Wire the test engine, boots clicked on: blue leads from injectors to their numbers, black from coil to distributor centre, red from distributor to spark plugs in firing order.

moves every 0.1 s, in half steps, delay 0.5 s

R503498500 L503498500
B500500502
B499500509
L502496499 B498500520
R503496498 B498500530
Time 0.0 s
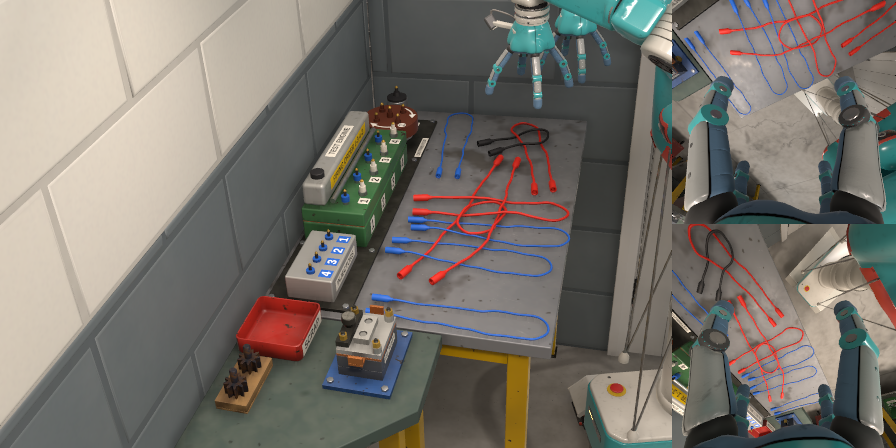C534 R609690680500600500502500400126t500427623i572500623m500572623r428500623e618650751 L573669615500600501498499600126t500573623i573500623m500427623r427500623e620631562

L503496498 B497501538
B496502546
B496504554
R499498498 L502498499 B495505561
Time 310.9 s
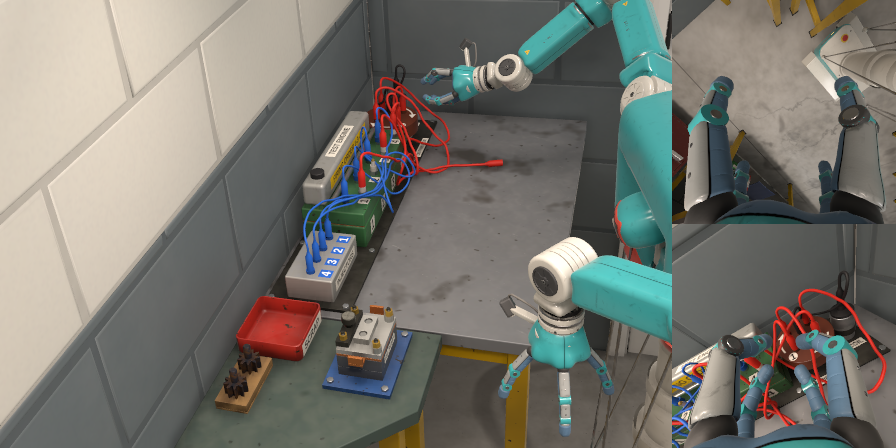C534 R537718724416532543540591510039t500474623i526500623m500526623r474500623e640658697 L557720471500600500504500600126t500573623i573500623m500427623r427500623e604655418

R518508491437540513500e510496497
R518508491438542512500
R518508491438544512500
R518508491440546510500
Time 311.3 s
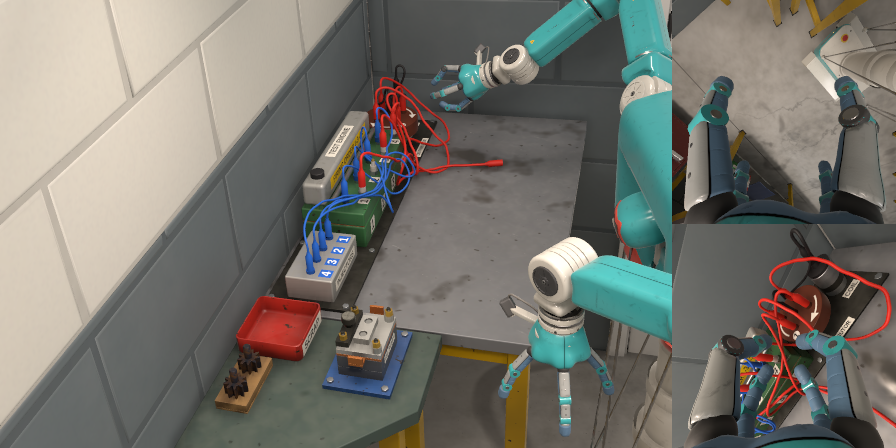C534 R542720721421545541526586455039t500474623i526500623m500526623r474500623e643654694 L557720471500600500504500600126t500573623i573500623m500427623r427500623e604655418

R517508492442548509500
R515510494443550508500
R517510492445552507500
R517508492448554507500
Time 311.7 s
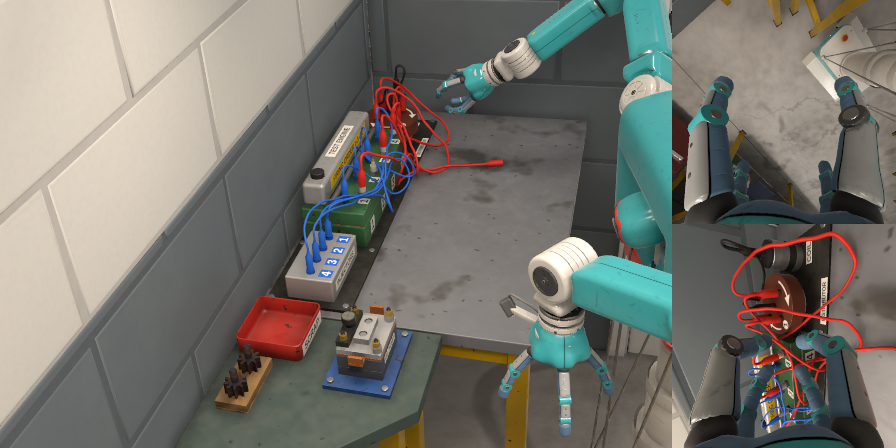C534 R546722719428557538499555417039t500474623i526500623m500526623r474500623e645652693 L557720471500600500504500600126t500573623i573500623m500427623r427500623e604655418

R515508494448556507500
R515510494449558506500
R515510494452560504500
R514510492455562504500
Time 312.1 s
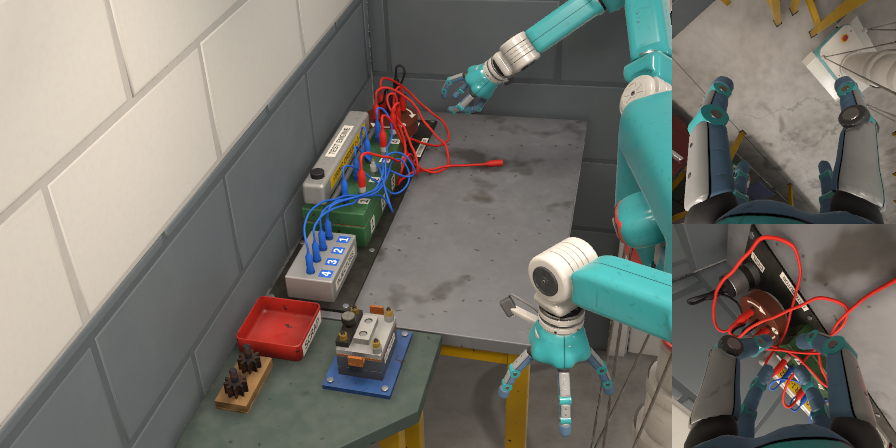C534 R550725718436569535464513408039t500474623i526500623m500526623r474500623e646650692 L557720471500600500504500600126t500573623i573500623m500427623r427500623e604655418

R512510493457562503500
R514510495460564503500
R515512494461566502500
R515512494463568501500
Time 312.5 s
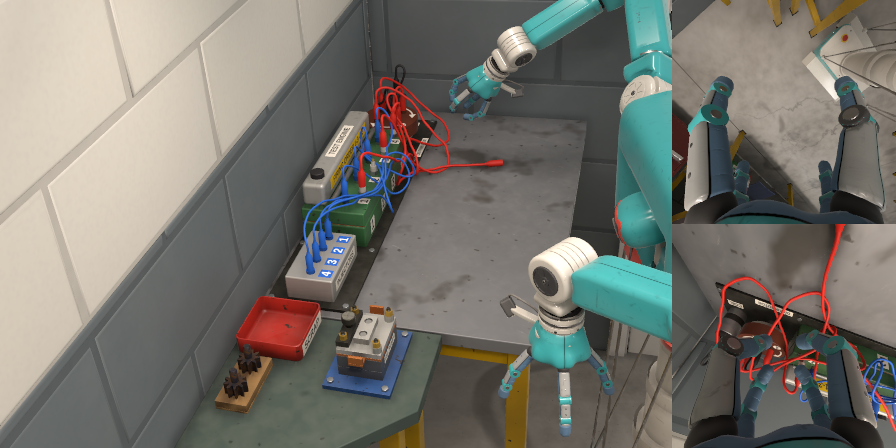C534 R553728716446579530430478433039t500474623i526500623m500526623r474500623e645651693 L557720471500600500504500600126t500573623i573500623m500427623r427500623e604655418

R514512495464568499500
R514512495469568499500
R514514495470570497500
R514514495472572496500
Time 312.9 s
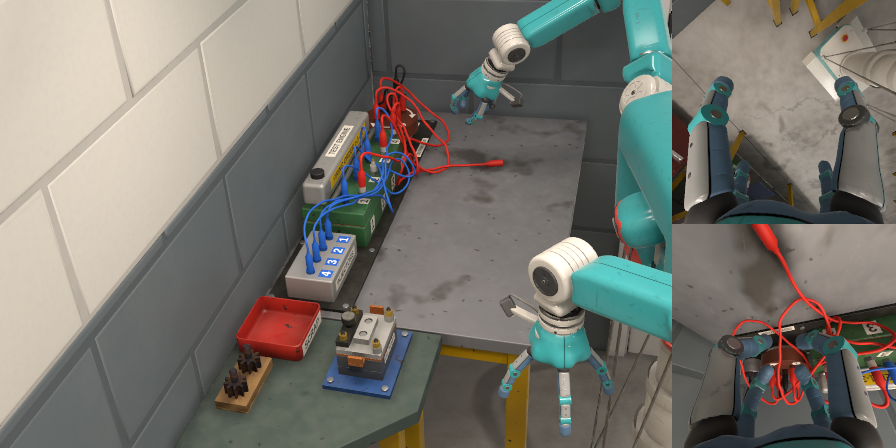C534 R556730714457587525410461482039t500474623i526500623m500526623r474500623e644652694 L557720471500600500504500600126t500573623i573500623m500427623r427500623e604655418

R512514496475572497500
R512516493478572494500
R514516495480572493500
R512518493481574492500
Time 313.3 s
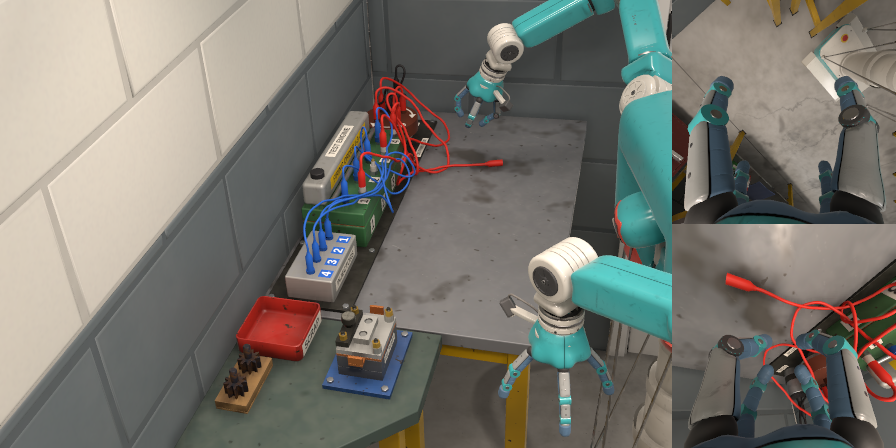C534 R560734713469593520415463539039t500474623i526500623m500526623r474500623e642654695 L557720471500600500504500600126t500573623i573500623m500427623r427500623e604655418

R512518496486574491500
R512522496487574490500
R512524496490574490500
R512526496492574489500
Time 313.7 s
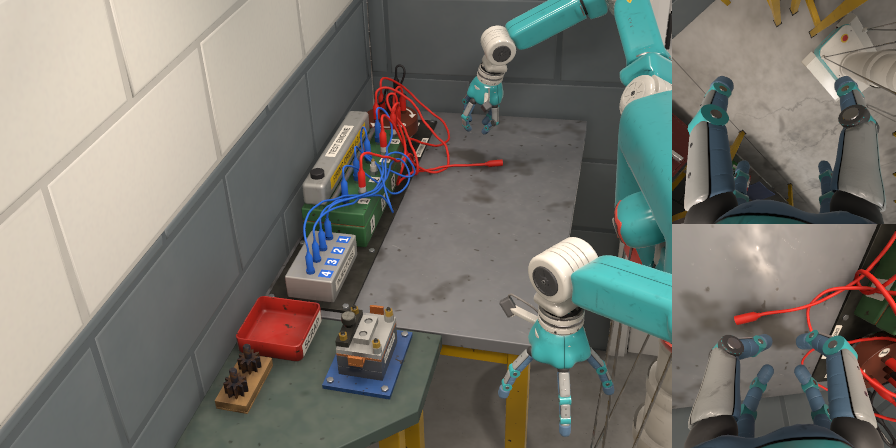C534 R563738712482597515449478583039t500474623i526500623m500526623r474500623e639658697 L557720471500600500504500600126t500573623i573500623m500427623r427500623e604655418

R511528494493572488500
R509530496498566487500
R506530498499558488500
R504526499501542492500
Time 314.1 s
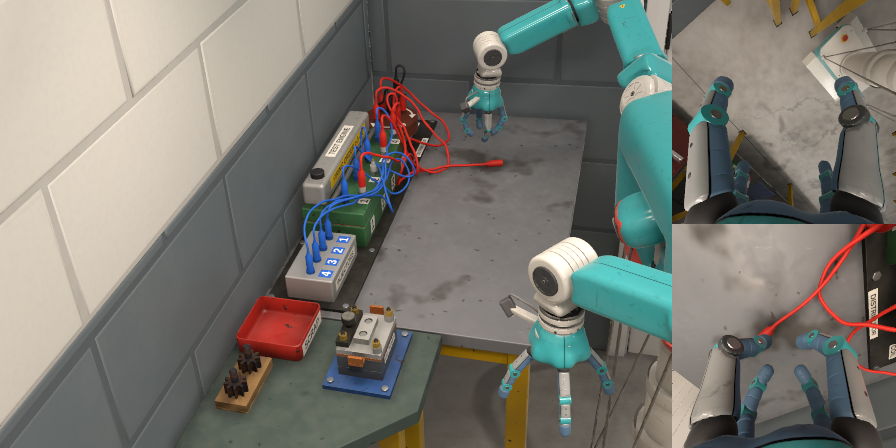C534 R565743710495600508500492600039t500474623i526500623m500526623r474500623e635662699 L557720471500600500504500600126t500573623i573500623m500427623r427500623e604655418

R504518499501526494500
R503508500500512497500
hold
hold
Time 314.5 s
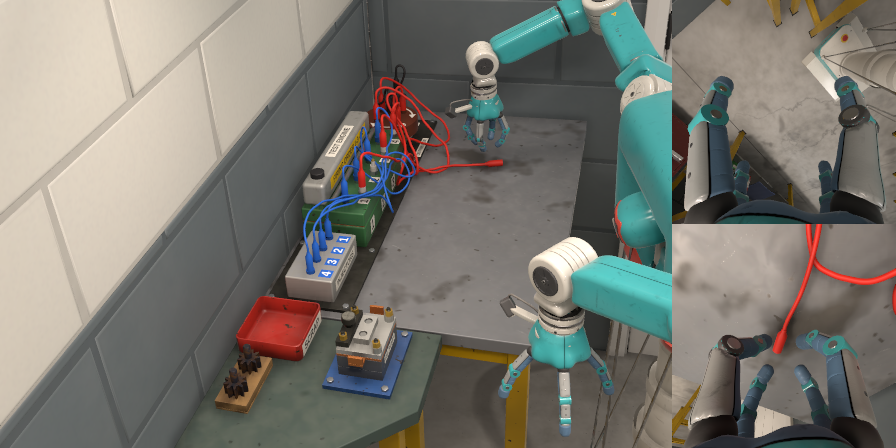C534 R568749709507600503550494586039t500474623i526500623m500526623r474500623e631668701 L557720471500600500504500600126t500573623i573500623m500427623r427500623e604655418

hold
R502514499
R503528500
R503536500
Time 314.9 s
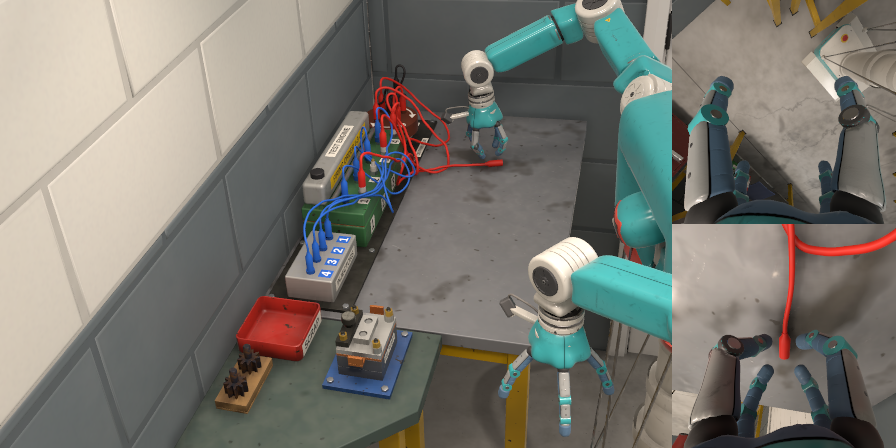C534 R569754709512599500568491573039t500474623i526500623m500526623r474500623e628672701 L557720471500600500504500600126t500573623i573500623m500427623r427500623e604655418

R503532500e493508500
R503522500
R500510500
R503504500
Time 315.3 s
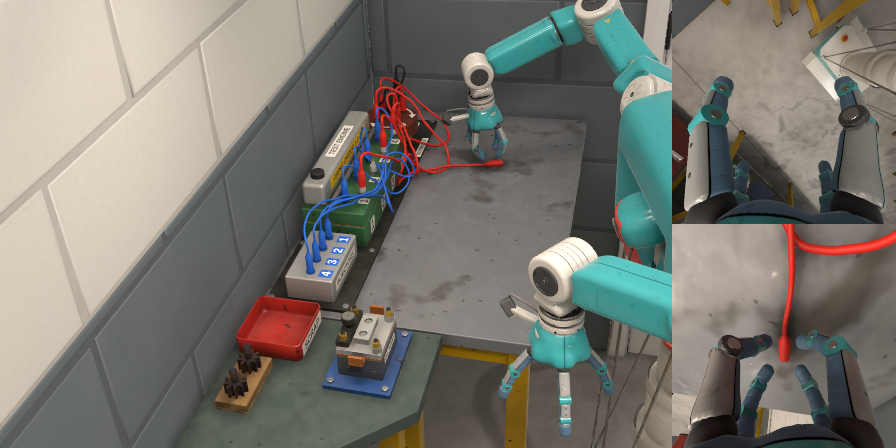C534 R569756709512599500568491573039t500474623i526500623m500526623r474500623e628673701 L557720471500600500504500600126t500573623i573500623m500427623r427500623e604655418

R503502500
hold
R503500500500500500500
hold
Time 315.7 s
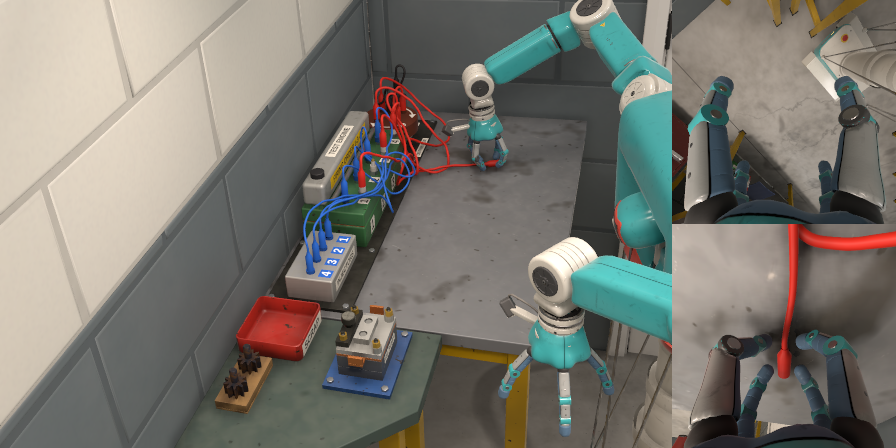C534 R569762709512599500568491573039t500474623i526500623m500526623r474500623e626675702 L557720471500600500504500600126t500573623i573500623m500427623r427500623e604655418

Rt500504500i496500500m500497500r504500500
R503502500500502500500t500505500m500496500
R503504500i496500500m500496500r505500500
Rt500504500i496500500m500496500r505500500
Rt500504500i496500500m500496500r505500500
Rt500504500i496500500m500496500r505500500
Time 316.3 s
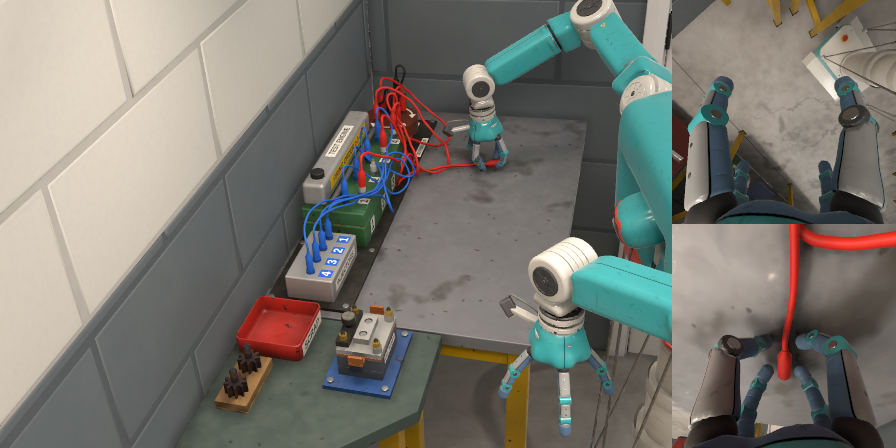C534 R569763709512599500568492573039t500474623i526500623m500526623r474500623e626675702 L557720471500600500504500600126t500573623i573500623m500427623r427500623e604655418

Rt500504500i496500500m500496500r505500500
Rt500504500i496500500m500495500r505500500
R503502500t500504501i496500501m500501500r500500499
Rt500504501i496500501m500501500
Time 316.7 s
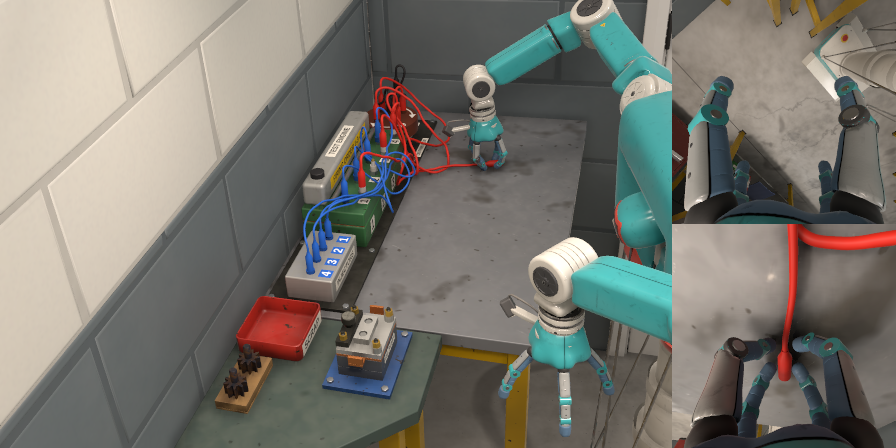C534 R569763709511599500568492572028t500480623i521500623m500522623r479500623e626675702 L557720471500600500504500600126t500573623i573500623m500427623r427500623e604655418

Rt500504500i496500500r499500499
Rt500502500i499500500m500499500r501500500
R503504500t500508496i488500494m500486494r514500495
Rt500516490i477500485m500474486r525500486
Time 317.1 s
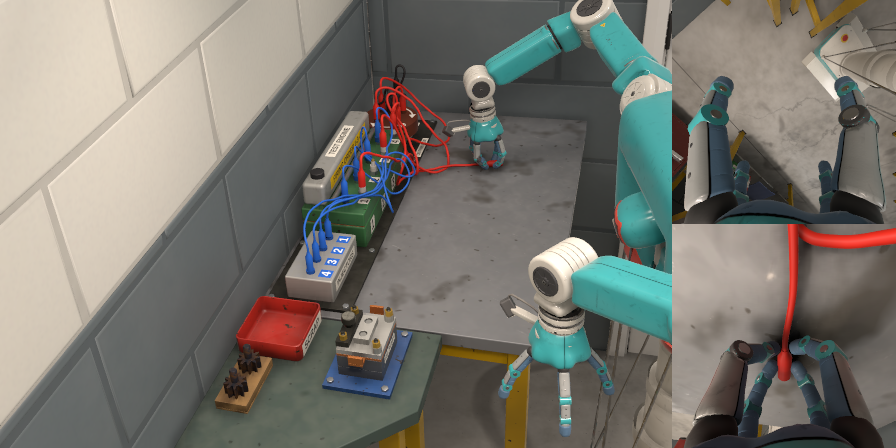C534 R569763709511599500568492572020t500485623i517500623m500519624r483500624e626675702 L557720471500600500504500600126t500573623i573500623m500427623r427500623e604655418

Rt500521485i470500478m500468479r531500479
hold
hold
Rt500519487m500471481
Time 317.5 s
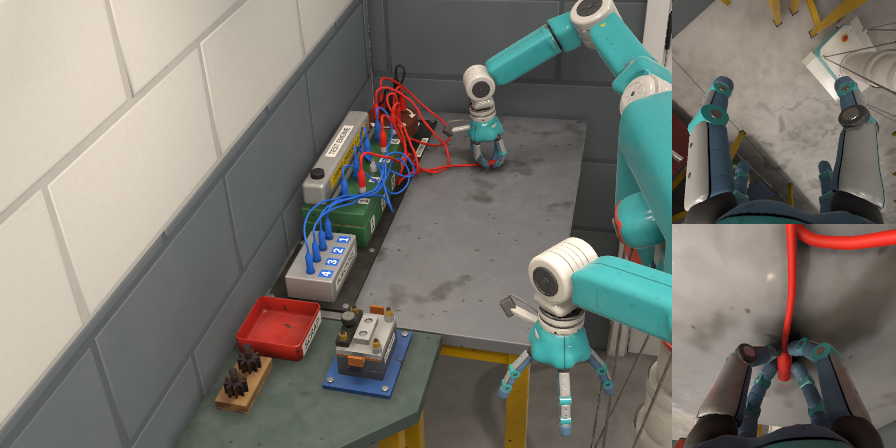C534 R569763709511599500568492572019t500488623i515500623m500520624r482500623e626675702 L557720471500600500504500600126t500573623i573500623m500427623r427500623e604655418

hold
Re504510502
Re508520504
Re511522504
Re508522504
Re508524504
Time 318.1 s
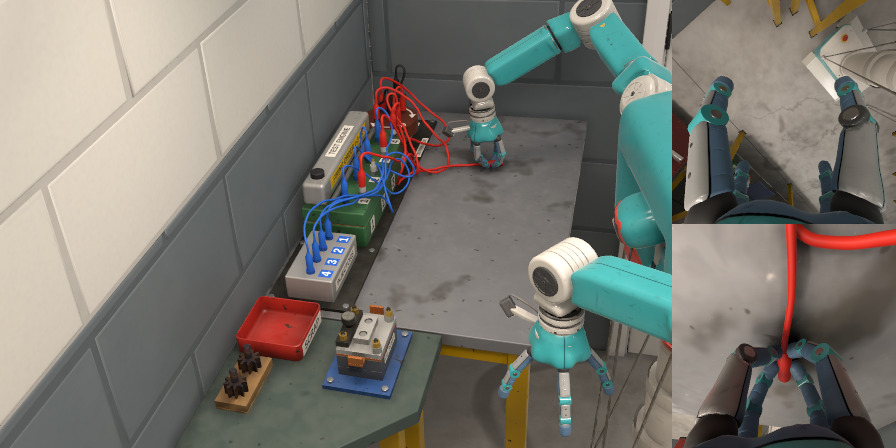C534 R569763709512599500568492572013t500490622i512500622m500517622r485500622e626676702 L557720471500600500504500600126t500573623i573500623m500427623r427500623e604655418

Re508524504
Re512524503
Re512530503
Re512538503
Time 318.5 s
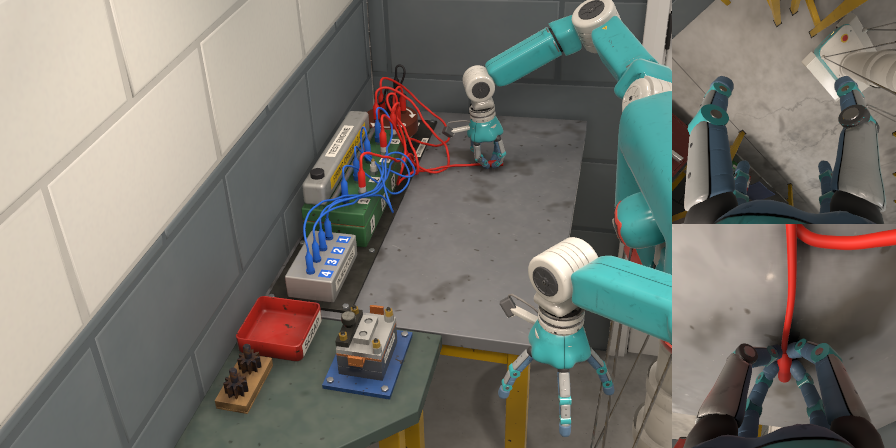C534 R569763709512599500568492573013t500490622i512500622m500517622r485500622e628679702 L557720471500600500504500600126t500573623i573500623m500427623r427500623e604655418

Re512540503
Re516548501
Re514556499
R501500502e510558497
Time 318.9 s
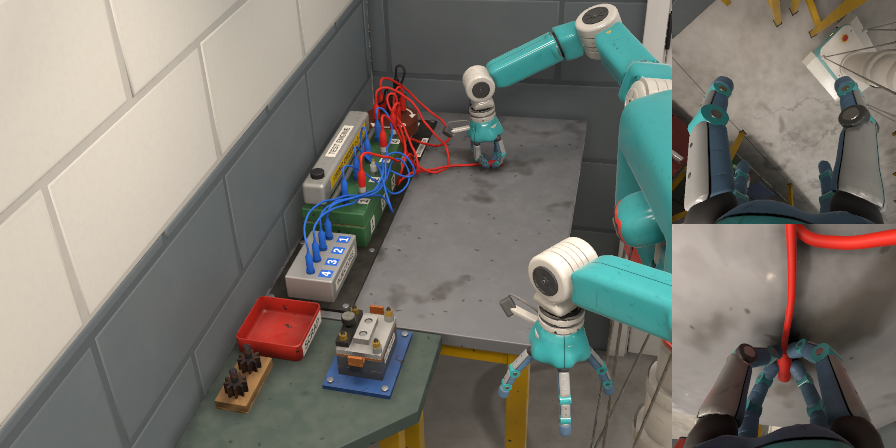C534 R569763709512599500568492573013t500490622i512500622m500517622r485500622e630683703 L557720471500600500504500600126t500573623i573500623m500427623r427500623e604654418

R501490502e510538497
R501478502
R492456493499500506500
R478436484498498514500
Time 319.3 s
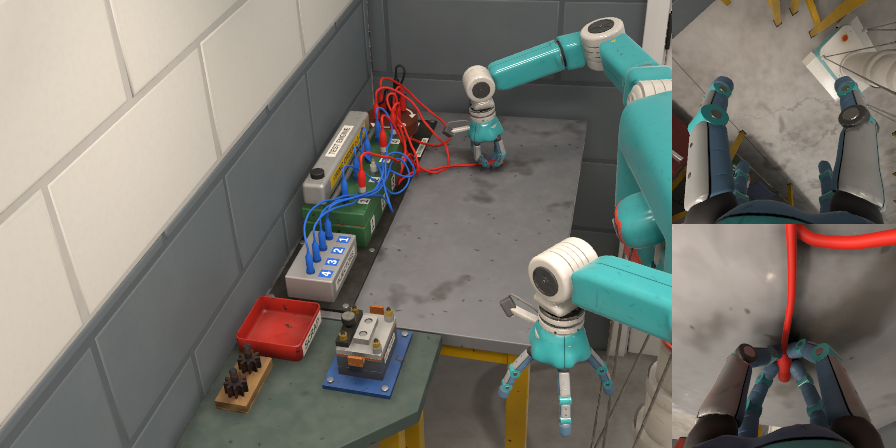C534 R569763709512599500568492573013t500490622i512500622m500517622r485500622e633692704 L557720471500600500504500600126t500573623i573500623m500427623r427500623e604654418

R463426478495498524500
R450428470493496530500
R443434465493496538500
R442440464491496542500
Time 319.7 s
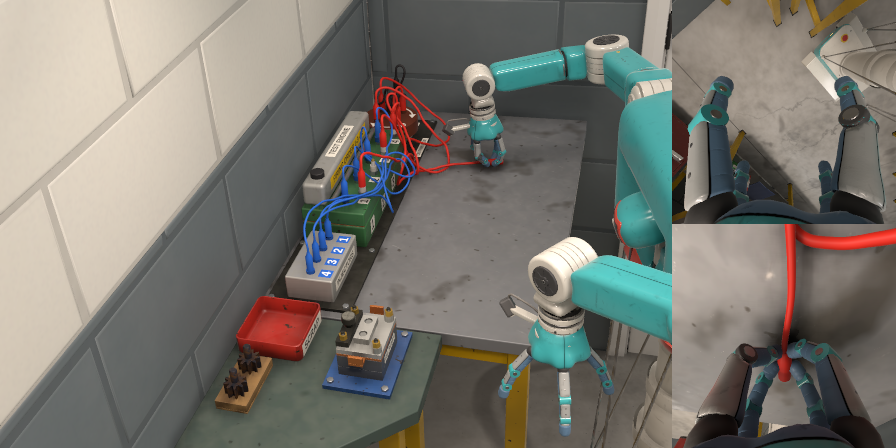C534 R569761709512599500568492572013t500490622i512500622m500517622r485500622e635699703 L557720471500600500504500600126t500573623i573500623m500427623r427500623e604655418

R442446464491494544500
R439450463492494546500
R439454463494496548500
R439456463492496549500
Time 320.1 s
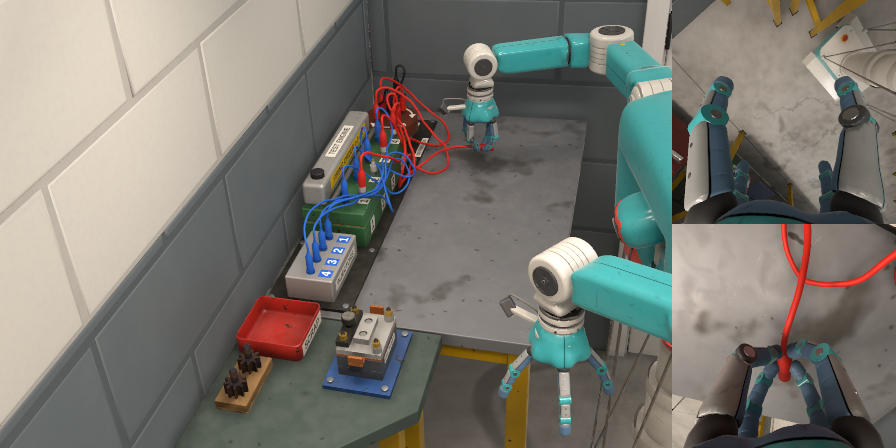C534 R561747704496600497567505574013t500490622i512500622m500517622r485500622e636694704 L557720471500600500504500600126t500573623i573500623m500427623r427500623e604655418

R439460463493494550500
R439460463493494550500
R438460462493496550500
R437462460495496549500
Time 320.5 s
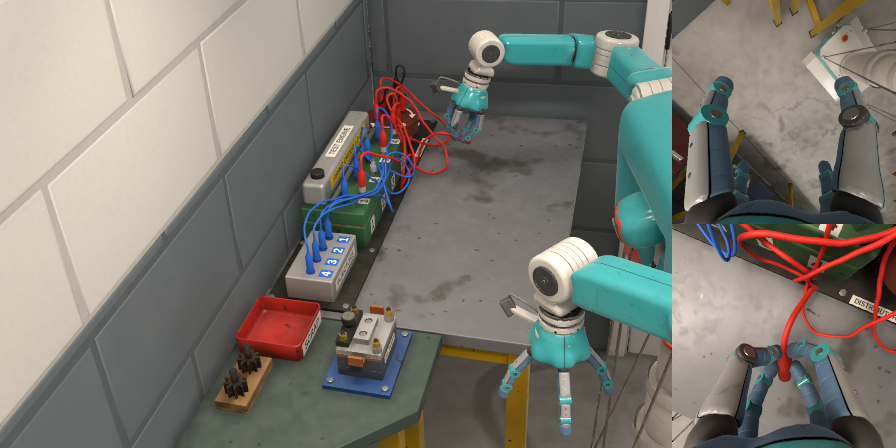C534 R547735696464593491559530575013t500490622i512500622m500517622r485500622e638698703 L557720471500600500504500600126t500573623i573500623m500427623r427500623e604655418

R434466460495498549500
R433468458495498546500
R429472456497498545500
R425476454497498542500
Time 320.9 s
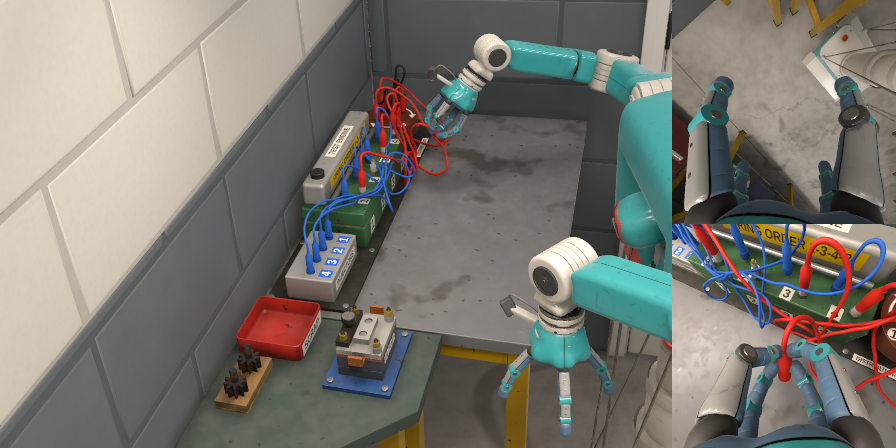C534 R533726688434573484540553575013t500490622i512500622m500517622r485500622e638708702 L557720471500600500504500600126t500573623i573500623m500427623r427500623e604655418

R426490456497498535500
R433506461497500530500
R453520471499500521500
R476528485498500511500
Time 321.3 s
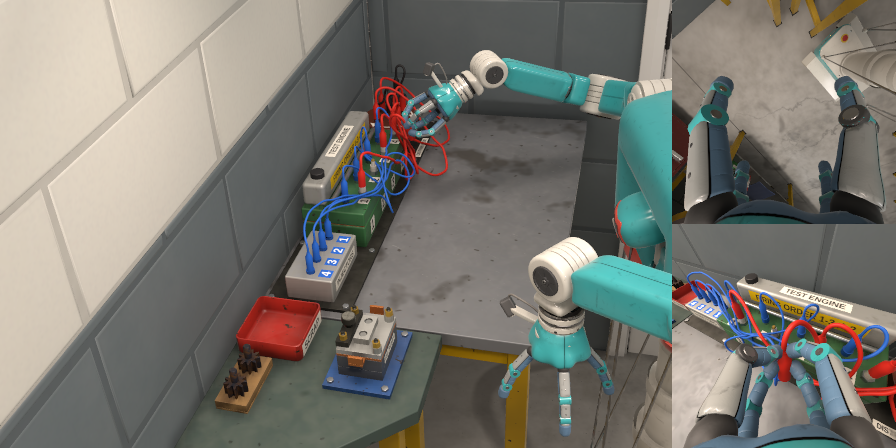C534 R518718679412544480517566573013t500490622i512500622m500517622r485500622e632721697 L557720471500600500504500600126t500573623i573500623m500427623r427500623e604655418

R494520495499500506500
R502508499
hold
R500498500
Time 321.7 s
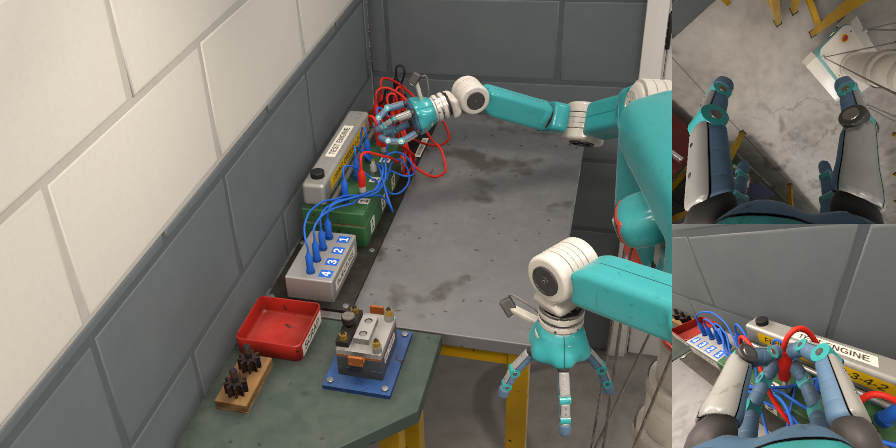C534 R502716670404518479497570572013t500490622i512500622m500517622r485500622e620733688 L557720471500600500504500600126t500573623i573500623m500427623r427500623e604655418

hold
R505506496
R510518490
R510526490
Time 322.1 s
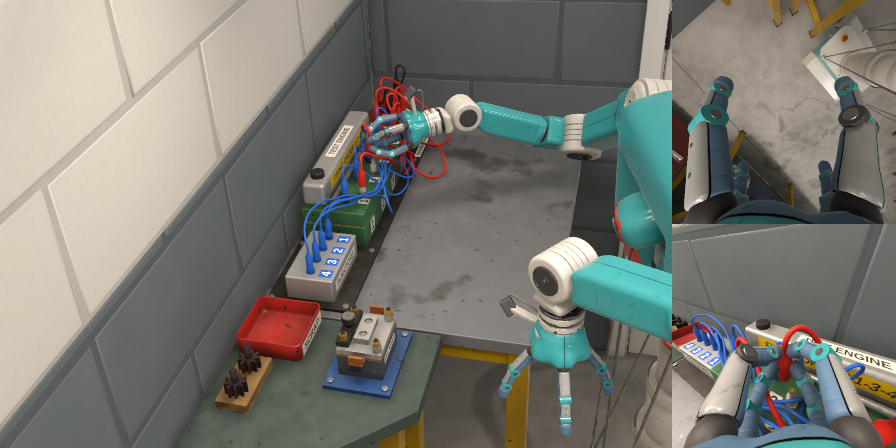C534 R499720668403513479493570571013t500490622i512500622m500517622r485500622e618738685 L557720471500600500504500600126t500573623i573500623m500427623r427500623e604655418

R506528495
R507524500
R512516503
R516512505
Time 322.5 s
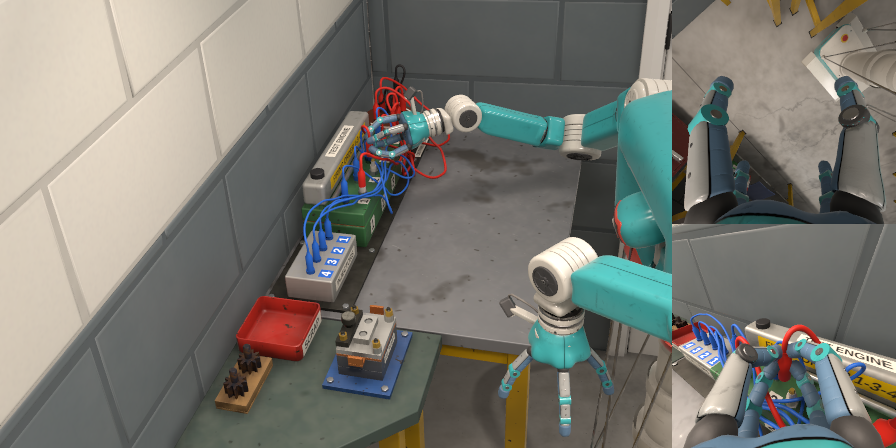C534 R499721668403513479494570571013t500490622i512500622m500517622r485500622e619738685 L557720471500600500504500600126t500573623i573500623m500427623r427500623e604655418

R516512508
R507508502
R494502495
R487494492
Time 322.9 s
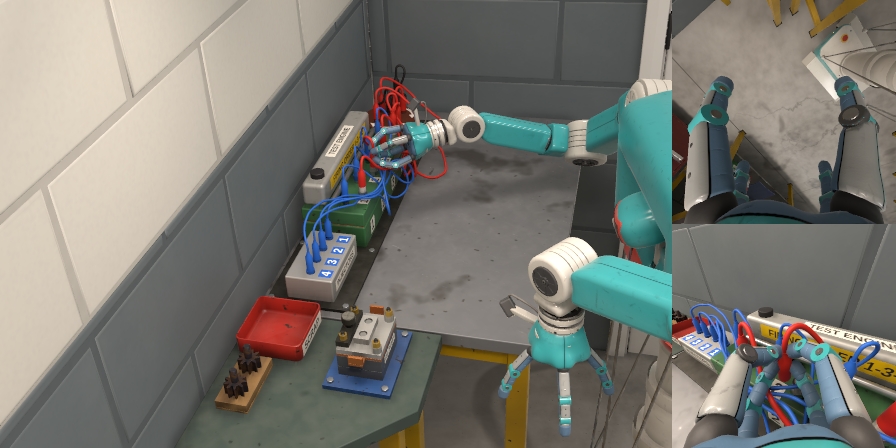C534 R500727666403513479494570571013t500490622i512500622m500517622r485500622e621741683 L557720471500600500504500600126t500573623i573500623m500427623r427500623e604655418

R486490495e486494501
R489480498
R491468502
R493462508
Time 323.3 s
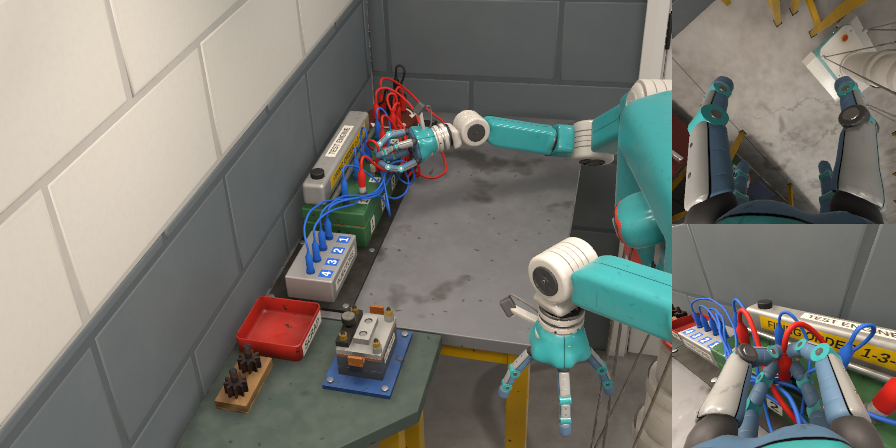C534 R503730667403513479494570571013t500490622i512500622m500517622r485500622e625741684 L557720471500600500504500600126t500573623i573500623m500427623r427500623e604655418

R498466514
R499476518
R501486517
R500492510
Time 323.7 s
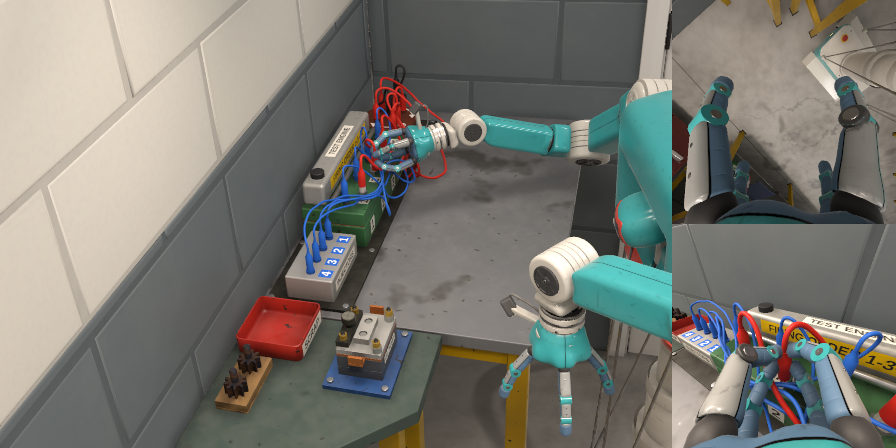C534 R501728666403513479494570571013t500490622i512500622m500517622r485500622e622741683 L557720471500600500504500600126t500573623i573500623m500427623r427500623e604654418

R501494504
hold
hold
R502500499
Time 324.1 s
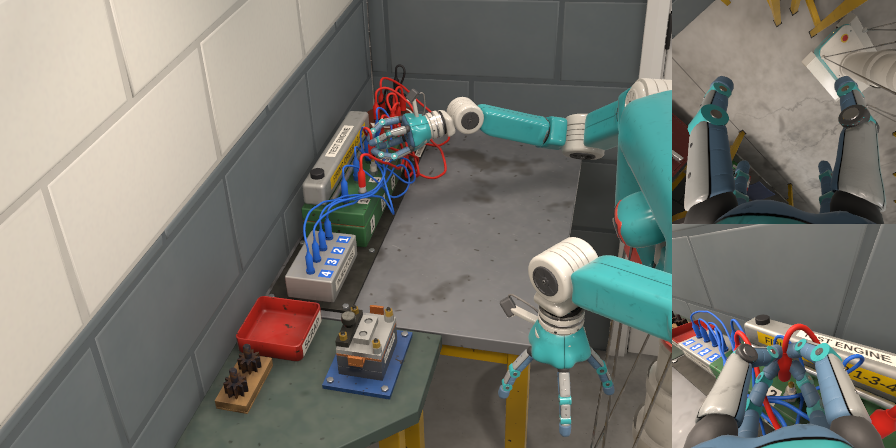C534 R499722669403513479494570571013t500490622i512500622m500517622r485500622e620737686 L557720471500600500504500600126t500573623i573500623m500427623r427500623e604654418

R503504500500500497500
R504510502501500494500
R503514500502500496500
R502516499
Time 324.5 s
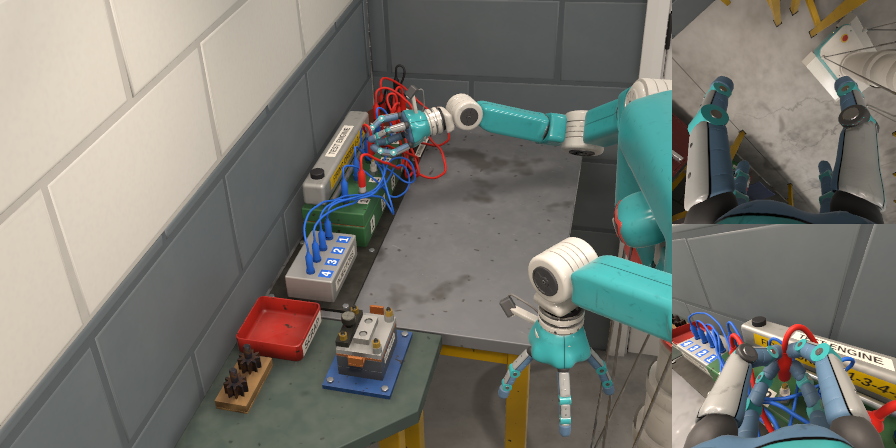C534 R499721670403513479494570571013t500490622i512500622m500517622r485500622e620736686 L557720471500600500504500600126t500573623i573500623m500427623r427500623e604654418

R500514500
R501512502
R503514500
R502518499
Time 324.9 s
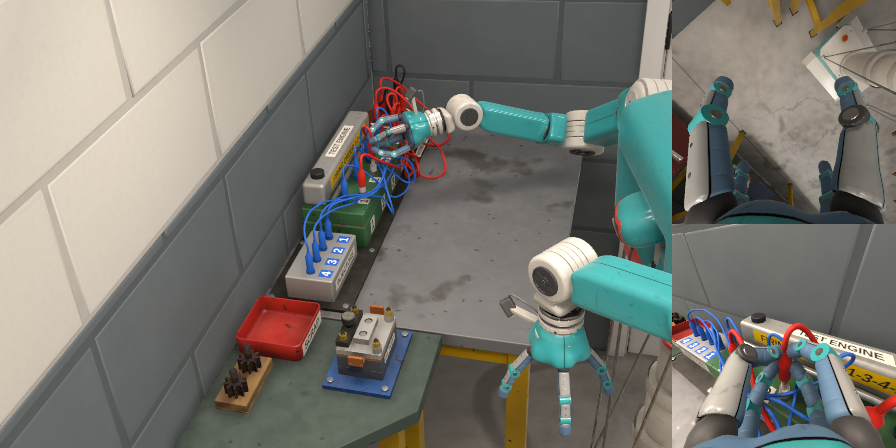C534 R500723671403515479495570572013t500490622i512500622m500517622r485500622e620736687 L557720471500600500504500600126t500573623i573500623m500427623r427500623e604654418

R500518500
hold
hold
R500524500499500496500
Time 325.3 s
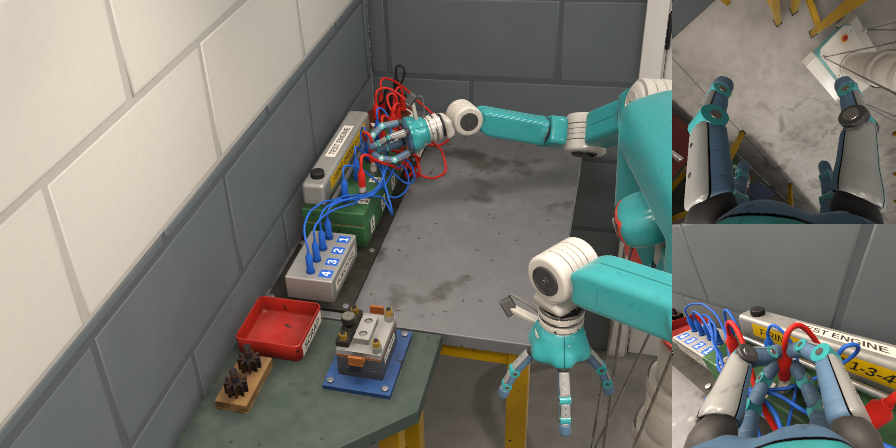C534 R500726671403515479495569572013t500490622i512500622m500517622r485500622e621737686 L557720471500600500504500600126t500573623i573500623m500427623r427500623e604654418

R499538498501500494500
R499550498501500492500
R497558500
R497552500
